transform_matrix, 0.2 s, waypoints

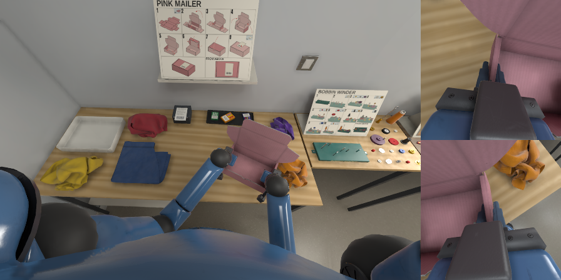R 416 -254 167, 52 -22 -83, -40 -92 -1, 13. L 508 -53 170, 52 -22 -83, -40 -91 -1, 13. Base. Camera 99 8 918, 55 5 -83, 9 -100 0
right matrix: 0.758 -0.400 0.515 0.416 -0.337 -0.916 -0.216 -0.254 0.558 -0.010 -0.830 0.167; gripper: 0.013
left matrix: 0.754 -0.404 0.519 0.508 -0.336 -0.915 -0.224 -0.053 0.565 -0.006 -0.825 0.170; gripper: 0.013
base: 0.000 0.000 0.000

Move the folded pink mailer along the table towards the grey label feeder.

right matrix: 0.758 -0.401 0.514 0.417 -0.338 -0.916 -0.217 -0.255 0.557 -0.009 -0.830 0.167; gripper: 0.004
left matrix: 0.753 -0.405 0.518 0.508 -0.339 -0.914 -0.223 -0.054 0.564 -0.008 -0.826 0.169; gripper: 0.004
base: 0.005 -0.016 0.076
